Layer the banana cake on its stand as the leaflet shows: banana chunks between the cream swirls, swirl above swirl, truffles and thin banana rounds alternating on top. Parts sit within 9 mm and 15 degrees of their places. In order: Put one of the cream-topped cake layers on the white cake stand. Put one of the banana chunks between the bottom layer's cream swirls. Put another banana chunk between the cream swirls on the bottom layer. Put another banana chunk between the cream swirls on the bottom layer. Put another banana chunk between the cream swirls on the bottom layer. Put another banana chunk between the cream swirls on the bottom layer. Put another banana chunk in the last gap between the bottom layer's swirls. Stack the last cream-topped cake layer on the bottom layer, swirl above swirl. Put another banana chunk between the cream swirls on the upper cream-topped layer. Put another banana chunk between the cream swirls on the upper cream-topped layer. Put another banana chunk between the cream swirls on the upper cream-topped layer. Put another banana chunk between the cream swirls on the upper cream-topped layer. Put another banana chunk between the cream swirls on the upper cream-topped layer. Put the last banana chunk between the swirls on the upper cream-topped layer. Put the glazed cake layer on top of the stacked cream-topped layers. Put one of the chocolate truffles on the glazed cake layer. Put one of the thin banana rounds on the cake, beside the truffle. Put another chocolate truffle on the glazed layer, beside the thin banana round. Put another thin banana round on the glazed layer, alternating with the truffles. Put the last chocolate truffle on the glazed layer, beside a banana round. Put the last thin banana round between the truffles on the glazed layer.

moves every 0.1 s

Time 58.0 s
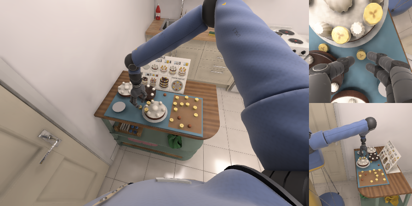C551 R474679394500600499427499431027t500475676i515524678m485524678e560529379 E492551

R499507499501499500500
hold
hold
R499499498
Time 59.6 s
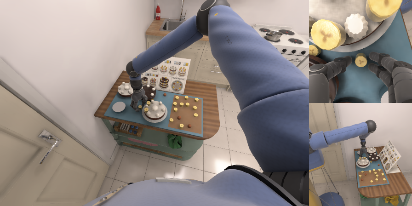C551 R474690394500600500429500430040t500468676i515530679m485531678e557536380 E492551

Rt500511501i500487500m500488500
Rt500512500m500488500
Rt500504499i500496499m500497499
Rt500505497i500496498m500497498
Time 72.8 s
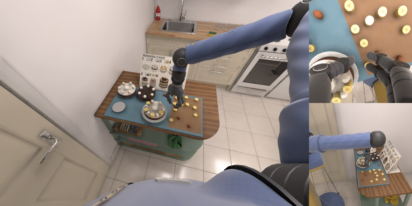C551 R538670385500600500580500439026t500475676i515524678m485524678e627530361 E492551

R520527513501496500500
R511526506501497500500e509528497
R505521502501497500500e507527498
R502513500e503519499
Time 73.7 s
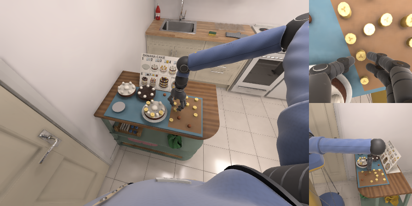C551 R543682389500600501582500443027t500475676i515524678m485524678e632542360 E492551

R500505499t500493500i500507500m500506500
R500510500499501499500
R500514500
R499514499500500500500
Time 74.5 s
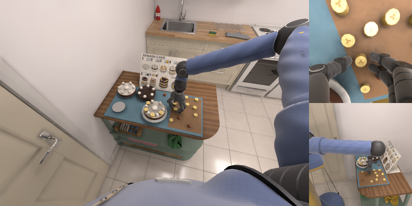C551 R544690389500600500582500443040t500468676i515530678m485530678e630547361 E492551

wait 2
Rt500508500i500492500m500491500
Rt500512500i500488500m500488500
Rt500512500i500488500m500488500
Rt500502499i500498499m500497499
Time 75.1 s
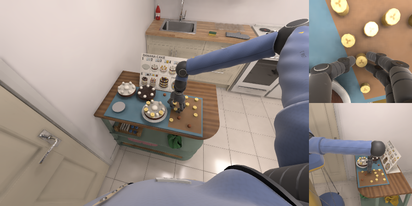C551 R544690389500600500582500443022t500477677i515521678m485522679e630547361 E492551

Rt500504498i500498499m500496498
Rt500508497i500496498m500494497
R499496499t500508497
R499490499t500508497i500494498m500493498
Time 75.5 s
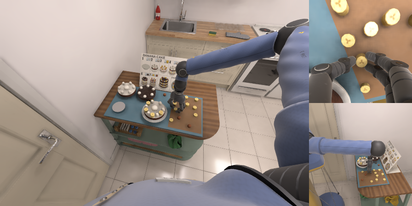C551 R544690389500600500582500443020t500479676i515521678m485521678e630547361 E492551

R498483498501496500500
R494476497501490500500t500507498e501484499
R488470497500483500500e495478502
R481468496499476500500
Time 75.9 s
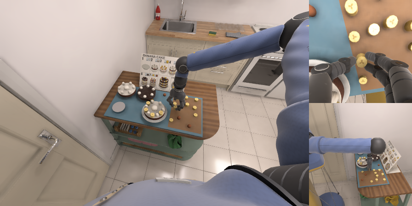C551 R541681388500600501590501456019t500479676i515520677m485520678e630540361 E492551

R475470495499472500500
R471473495500471499500
R470476494500472499500
R470480494499474500500e477483509
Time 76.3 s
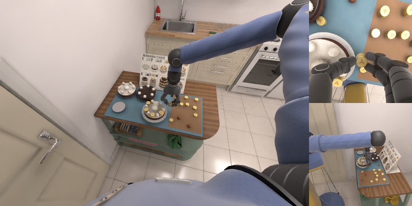C551 R529669386500600501600500498018t500479676i515520677m485520678e621531365 E492551

R473484494499477500500
R477488495500482500500
R482493496500488500500
R488498496500494500500
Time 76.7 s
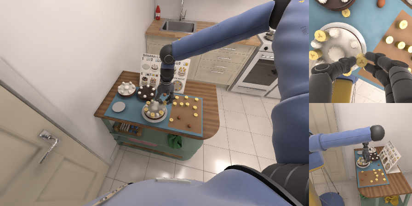C551 R520664384500600500597500526018t500479676i515520677m485520678e612526368 E492551

R493499498500497500500
R496499498
hold
hold
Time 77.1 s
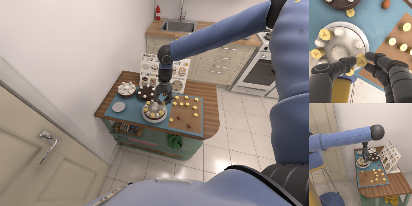C551 R518664384500600500596500529018t500479676i515520677m485520678e611526369 E492551

hold
R498504499
R497510500
R497514500
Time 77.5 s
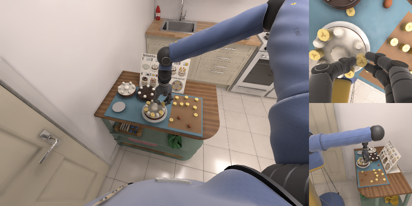C551 R517667384500600500596500528018t500479676i515520677m485520678e610528369 E492551

R498514500
R499510499
R500506498
R500502498
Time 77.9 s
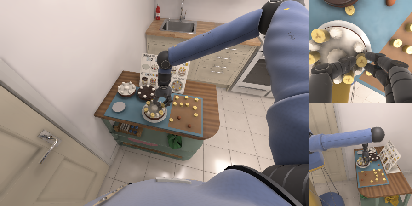C551 R517672384500600500596500528018t500479676i515520677m485520678e609531370 E492551

hold
hold
Rt500503499i500498499m500497499
Rt500499500i500499500m500499500
Rt500498500i500502500m500502500
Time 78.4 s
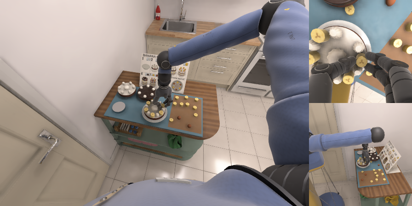C551 R517672384500600500596500528019t500478676i515520677m485520678e609532370 E492551

Rt500498500i500503500m500503500
hold
Rt500499500
R499496499
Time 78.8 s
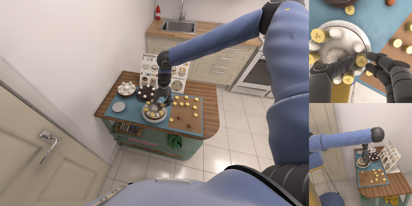C551 R517672384500600500596500528024t500476676i515523677m485523678e609532370 E492551

R499490499m500501500
R502483501t500499500i500501500
R508478504e513485493
R518481511t500499500e520487490
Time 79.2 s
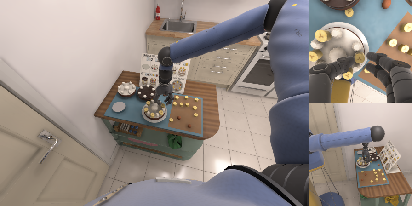C551 R519666385500600500596500528026t500475676i515524677m485524678e612527368 E492551

R531492521t500499500e527497488
R540503526499500500500e530504487
R543508527e528504487
R541510527
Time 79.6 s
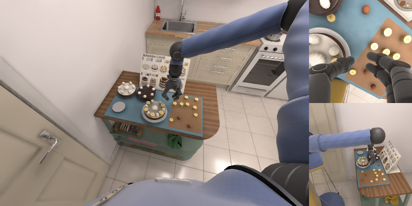C551 R535666396499600499596501528027t500474676i515524677m485524678e623526363 E492551

R540511526
R540513526
R540514526e522522490
R538515525e520524491
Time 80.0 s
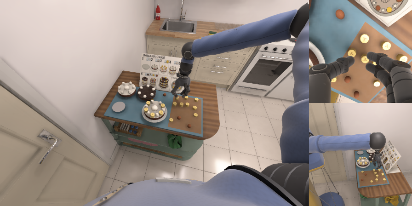C551 R553672409499600499596501529027t500474676i515524677m485524678e633532358 E492551

R536516523e513519494
R530515519
R523513514
R515510509
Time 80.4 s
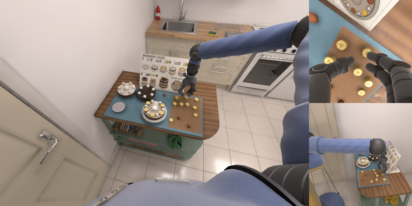C551 R567680417499600499596501528027t500474676i515524677m485524678e637538356 E492551

R508507505501499500500
R503503502
R501500500
hold
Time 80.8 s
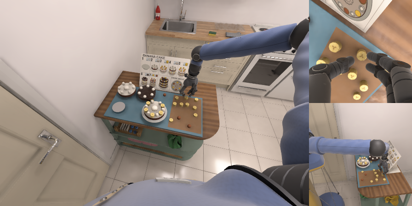C551 R570682419499600500596501529027t500474676i515524677m485524678e638540356 E492551

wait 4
R499498499
hold
hold
R499503500500500499500t500494500i500507500m500507500
R500509501
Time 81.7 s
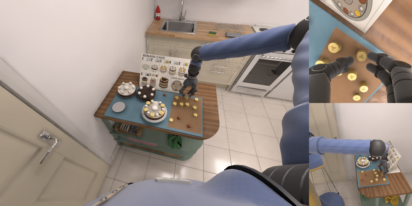C551 R570684420500600500596500529033t500471676i515527677m485527678e637540356 E492551

R500514501m500505500
R499515500
R499510499
R500505499
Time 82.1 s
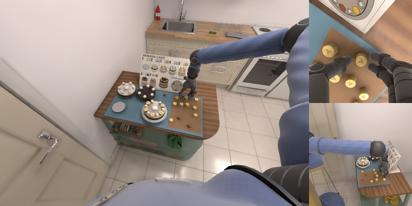C551 R570690420500600500596500529039t500469676i515531678m485530678e636544357 E492551

hold
hold
hold
Rt500508500i500493500m500492500
Rt500511500i500489500m500488500
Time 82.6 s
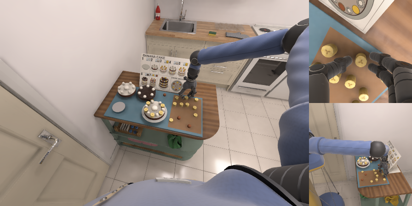C551 R570690420500600500596500529039t500469676i515531678m485530678e636544357 E492551

Rt500511500i500489500m500488500
Rt500504500i500495500m500495500
Rt500498500i500496500m500500499
Rt500502499i500499500m500497499
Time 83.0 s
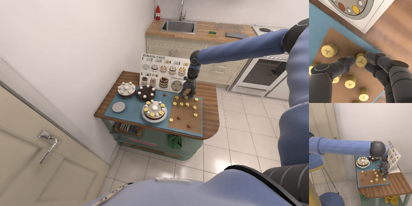C551 R570690420500600500596500529022t500477677i515520678m485522679e636544357 E492551

Rt500507498i500498499m500494498
Rt500510497i500497499m500492498
R499496498t500508498m500494498
R499491498t500506498
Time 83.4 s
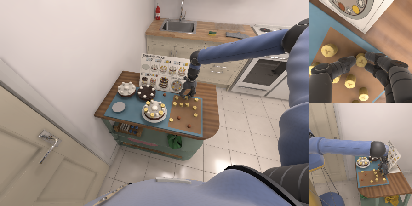C551 R570690420500600500596500529020t500479676i515520678m485521678e636544357 E492551

R493485497501499500500m500493498
R484480494501497500500
R474477489500492499500
R465476486500487499500e484485509
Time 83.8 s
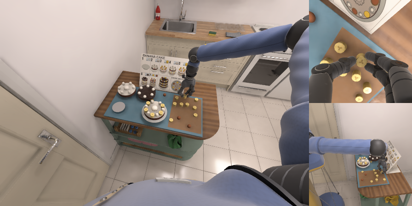C551 R566684418500600501594500533019t500479676i515520678m485521678e635540358 E492551

R461478484499484500500e481484510
R459478484499483500500
R459480483499484500500t500507498i500496499
R459481483500484500500m500492498
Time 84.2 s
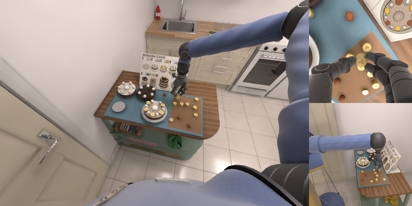C551 R547673411500600501582499557019t500479676i515520678m485521678e626532362 E492551

R459482483500483500500
R458482483499483500500
R458483482499484500500i500495498e473487511
R457485482500484500500
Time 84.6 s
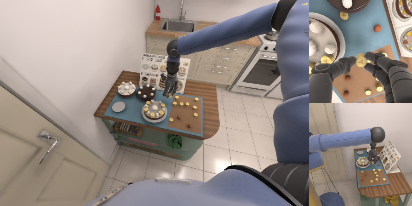C551 R528666403500600501565499576019t500479677i515519678m485521678e615526367 E492551

R458487483500484500500
R461490484499485500500t500506498i500497499m500494498
R467493487499487500500i500498499
R473499488500491501500
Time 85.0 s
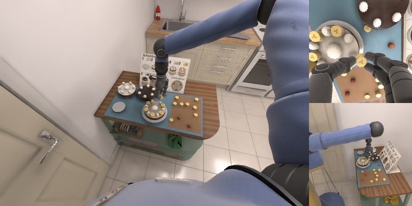C551 R512662397501600501546499589019t500479677i515519677m485521678e602523371 E492551

R481503491500495501500
R489504495
R495503497500499500500
R498501498
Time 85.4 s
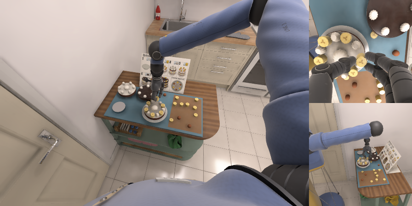C551 R507664395500600500542500591019t500479677i515520677m485521678e598525373 E492551

hold
hold
R498504498
R497510498
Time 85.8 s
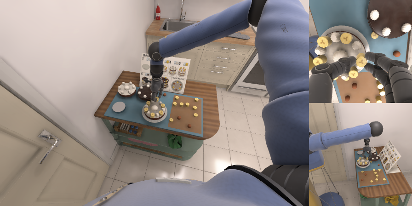C551 R506666395500600500541500591019t500479677i515520677m485521678e598525373 E492551

R497514498
R498514499500500500500
R499511499e496507502
R499506498
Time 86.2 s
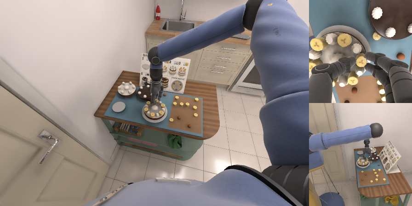C551 R506672394500600500541500591019t500479677i515520677m485521678e596529374 E492551

R499502498
hold
hold
Rt500503499i500499500m500497499
